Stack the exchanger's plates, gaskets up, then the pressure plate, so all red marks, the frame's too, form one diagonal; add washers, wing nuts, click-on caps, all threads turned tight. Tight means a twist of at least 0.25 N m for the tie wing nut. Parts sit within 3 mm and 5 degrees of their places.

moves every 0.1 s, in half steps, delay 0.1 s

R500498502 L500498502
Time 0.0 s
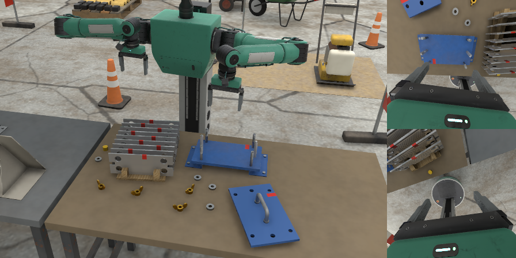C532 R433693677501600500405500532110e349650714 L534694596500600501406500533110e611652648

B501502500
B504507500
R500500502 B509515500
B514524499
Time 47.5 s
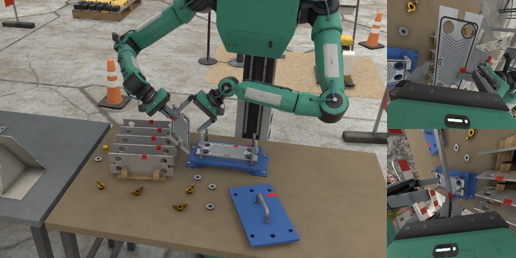C532 R486704589570571501429570500004e428661679 L496702581430571500429430500110e624667554

L475526502
L488516502
L496506501
L500500500501500502460
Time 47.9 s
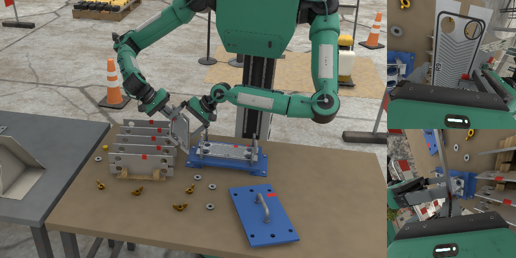C532 R486704589570571501429570500004e428661679 L490708581430571500429430500110e619669556

L503498501500500500460
L504498501500500500460
L503498501498500501490
L503498501498500501490
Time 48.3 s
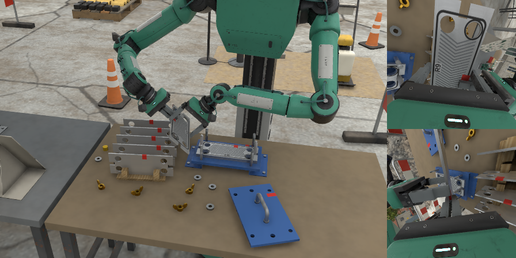C532 R486704589570571501429570500004e428661679 L490708581430571500429430499100e619669556

L504496501500500500490
R503498501500500500518
R503498501
L503498501
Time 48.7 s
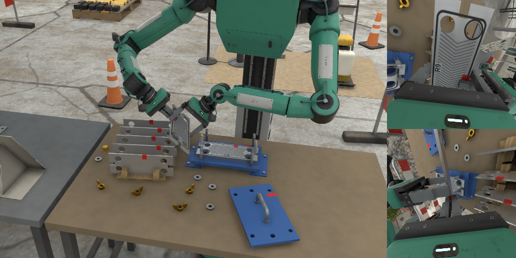C532 R486704589570571501429570499008e428661679 L490708581430571500429430500099e619669556

hold
R501496502
R490484501
R476472504501498502500
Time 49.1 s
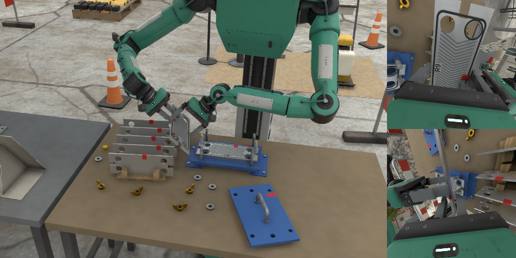C532 R486703589570571501429570499022e428661679 L490708581430571500429430500099e619669556

R456468515498490505500 L510498503497506499500
R445474530491478510500 L518502509494514496500
R442502554483460518500 L537510517486534490500
R448534577476442527500 L556518527479552482500e505432452
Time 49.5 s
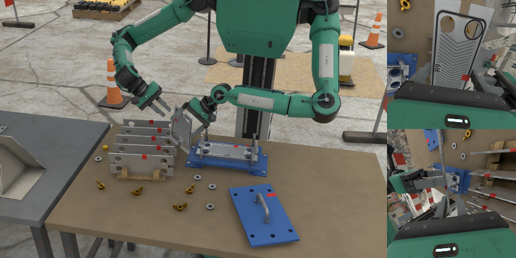C532 R475698593566575505426566488022e424655681 L492709582432573503427432507099e619667555

R452554588472430531500 L572522530473564477500e500414445
R447558592469426534500 L581526532470572474500e491412450
R444558591469426534500 L585528532470576474500e484418459
R444558591469424534500 L585528532470576474500e474424467
